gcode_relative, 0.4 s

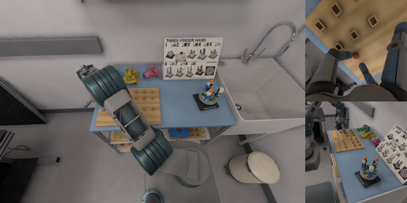R 439 455 52, 0 0 -100, -99 -16 0, 32, tips 0 -26 158, 124 0 138, 0 26 157, -124 0 138. Base. Head -2 57. Camera 10 161 732, 55 -2 -83, -3 -100 0

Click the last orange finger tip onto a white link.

G91 G1 X1.0 Y-0.9 Z-15.9 A0.0 B0.0 C0.5 S32.1
